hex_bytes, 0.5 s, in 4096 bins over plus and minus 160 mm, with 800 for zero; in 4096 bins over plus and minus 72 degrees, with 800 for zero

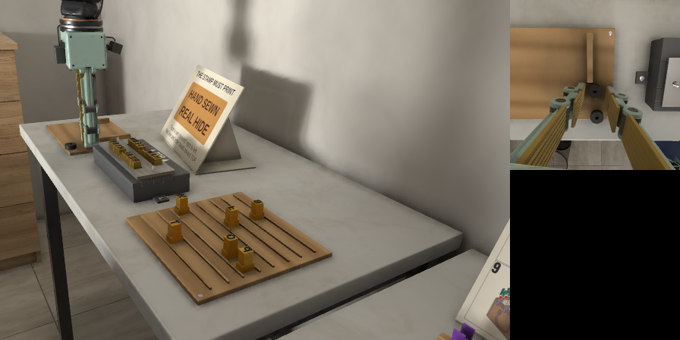R -378 340 1053, 0 100 0, 46 0 -89, 38. Camera 369, 2 36 93, 100 -6 0

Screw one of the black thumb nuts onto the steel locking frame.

8027FF79B800800800FFE
